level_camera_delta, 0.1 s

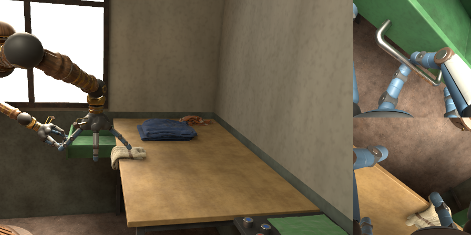R -318 546 1361, 0 100 0, -23 0 97, 112, tips 0 -66 179, 144 0 159, 0 66 179, -146 0 158. L -680 768 2037, 81 56 18, 54 -83 12, 0, tips 0 9 176, 116 0 177, 0 -9 177, -116 0 177. Base. Camera 1484, 2 26 97, 100 -7 0

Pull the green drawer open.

R500500500500500500501t500500500i503500498m500500500r500500500 L499499500500500500514t500512501i515500492m500488500r486500493 B500500500
